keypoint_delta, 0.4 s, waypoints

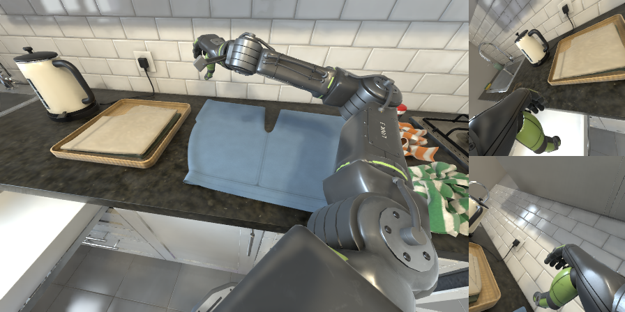R -105 165 597, -40 71 59, -40 -71 58, 60, tips 15 9 124, 21 83 125, 4 86 125, -12 86 122, -27 86 110. L -474 240 191, 0 100 0, 49 0 -87, 61, tips 15 -9 124, 21 -83 125, 4 -86 125, -12 -86 122, -27 -86 110. Base. Head -40 44. Camera 1280, 0 70 72, 100 0 0

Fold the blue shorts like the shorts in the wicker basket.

R493506523510503486515531482t500506500i500495500m500493500r500493500l500495499 L547498530481500504518501496t500494500i500505500m500507500r500507500l500505499 B500500500
